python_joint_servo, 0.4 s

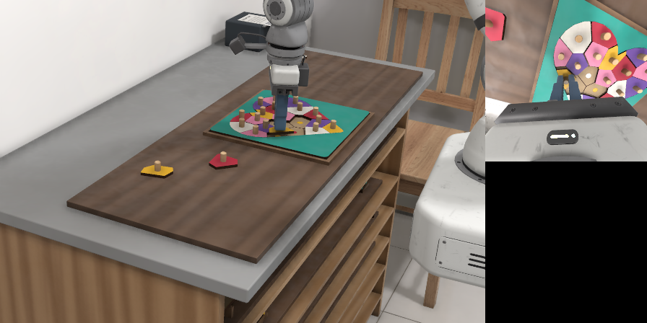R joints 17 31 122 0 26 -40, 480 -127 45, 0 0 -100, 40 -92 1, 10. Torso joints 442. Camera 41 1165 617, 33 -84 -44, -92 -39 4
arm.servo_j([0.293, 0.547, 2.138, -0.005, 0.452, -0.702])
arm.gripper.move(0.010)
torso.move(0.442)

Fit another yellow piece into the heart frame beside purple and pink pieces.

arm.servo_j([0.291, 0.560, 2.140, -0.005, 0.436, -0.699])
arm.gripper.move(0.009)
